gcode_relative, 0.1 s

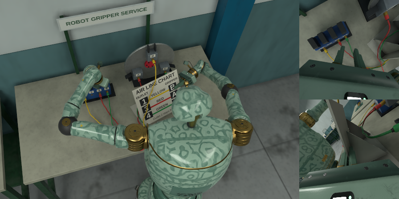R 498 -15 138, -55 82 -18, 76 40 -50, 3. L 478 407 215, 31 -16 -94, -46 -89 0, 28. Base. Camera -507 252 1647, 52 -6 -85, -7 -100 3

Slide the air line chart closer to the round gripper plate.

T1 G91 G1 X0.8 Y-15.2 Z0.1 A0.1 B-0.2 C-1.3 S0.0
